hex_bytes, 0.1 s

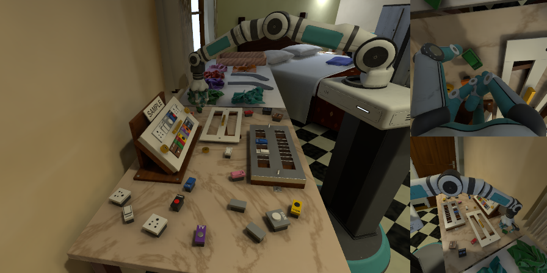R -49 458 1135, 0 100 0, 36 0 -93, 42, tips 0 -59 146, -20 7 91, 9 11 147, -8 11 147, 14 4 118. Base. Camera 1294, -2 51 86, 100 5 0

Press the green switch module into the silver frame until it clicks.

7F9802839800800800BBB800800800800800800800800800800800800800800800800800800
